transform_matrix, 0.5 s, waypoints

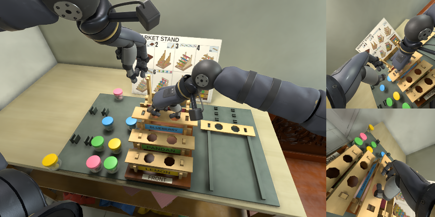R 465 162 956, 18 4 -98, -23 97 0, 17, tips 17 24 107, 17 68 108, 6 45 63, -10 42 56, -22 42 50. L 419 221 1139, 0 0 -100, -100 -1 0, 13, tips 14 -33 124, 24 -61 125, 6 -61 125, -10 -40 66, -22 -39 59. Base. Head 22 46. Camera 125 30 1374, 64 26 -72, 38 -93 0
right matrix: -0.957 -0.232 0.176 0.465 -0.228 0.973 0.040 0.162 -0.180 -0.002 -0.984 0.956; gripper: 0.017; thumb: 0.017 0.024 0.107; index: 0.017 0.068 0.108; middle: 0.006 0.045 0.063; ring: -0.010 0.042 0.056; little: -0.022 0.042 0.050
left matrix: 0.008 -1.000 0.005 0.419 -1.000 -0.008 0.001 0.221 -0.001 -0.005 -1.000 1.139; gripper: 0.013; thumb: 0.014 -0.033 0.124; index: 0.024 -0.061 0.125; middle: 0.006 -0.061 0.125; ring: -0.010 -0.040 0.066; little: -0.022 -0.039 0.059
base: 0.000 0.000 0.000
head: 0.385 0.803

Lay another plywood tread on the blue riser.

right matrix: -0.956 -0.241 0.165 0.467 -0.238 0.971 0.036 0.162 -0.169 -0.005 -0.986 0.944; gripper: 0.002; thumb: 0.018 0.032 0.104; index: 0.018 0.061 0.105; middle: 0.006 0.044 0.063; ring: -0.010 0.043 0.056; little: -0.021 0.042 0.050
left matrix: 0.008 -1.000 0.005 0.418 -1.000 -0.008 0.001 0.222 -0.001 -0.005 -1.000 1.139; thumb: 0.015 -0.034 0.124; middle: 0.006 -0.061 0.126; little: -0.021 -0.039 0.059
